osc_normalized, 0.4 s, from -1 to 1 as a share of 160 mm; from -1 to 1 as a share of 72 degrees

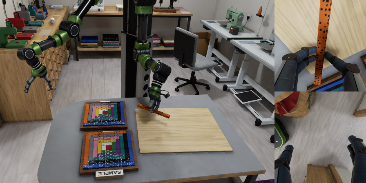R 684 -99 97, 20 2 -98, 96 -22 19, 126, tips 0 -75 146, 12 74 147, -12 74 147. L 321 529 78, 2 1 -100, 99 17 2, 15, tips 0 17 145, 12 -16 146, -12 -15 146. Base. Camera 1182 1123 828, -65 -55 -52, -66 75 4

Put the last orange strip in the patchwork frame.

[0.000, 0.000, 0.000, 0.000, 0.000, 0.000, -1.00, 0.000, 0.000, 0.000, 0.000, 0.000, 0.000, 0.000, 0.000, 0.000, 0.233, -0.097, 0.060, 0.086, -0.049, -0.463, 0.99, 0.000, 0.000, 0.000, 0.000, 0.000, 0.000, 0.000, 0.000, 0.000, 0.000, 0.000, 0.000]
